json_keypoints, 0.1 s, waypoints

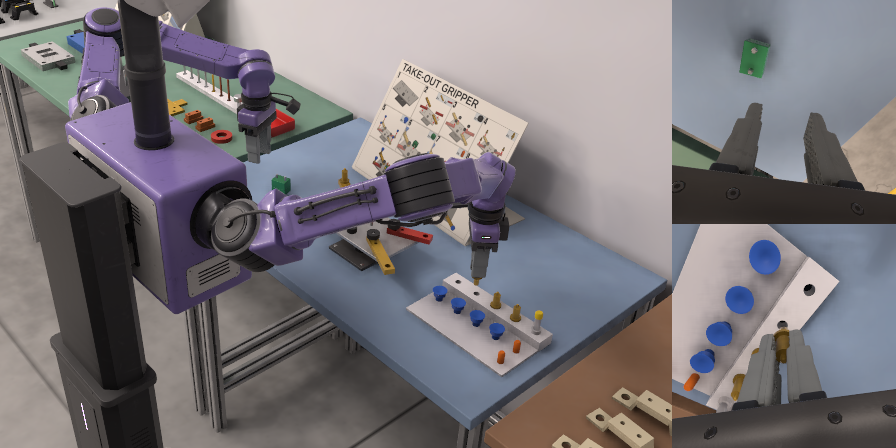R 533 -361 938, 0 0 -100, 71 71 0, 12. L 444 242 971, 0 0 -100, -91 -42 0, 40. Base. Camera -562 -1171 1938, 55 62 -56, 75 -66 1
{"right": {"points": [532.6, -361.1, 1057.6, 521.6, -372.5, 937.5, 544.5, -349.5, 937.6]}, "left": {"points": [443.7, 241.9, 1090.6, 416.9, 229.2, 970.5, 471.7, 254.3, 970.7]}, "base": [0.0, 0.0, 0.000]}

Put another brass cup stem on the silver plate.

{"right": {"points": [521.2, -320.0, 1094.8, 513.8, -327.0, 974.9, 528.4, -312.7, 974.8]}, "left": {"points": [442.7, 243.9, 1091.3, 415.9, 229.6, 971.3, 470.7, 254.7, 971.2]}, "base": [0.3, 0.1, 0.001]}
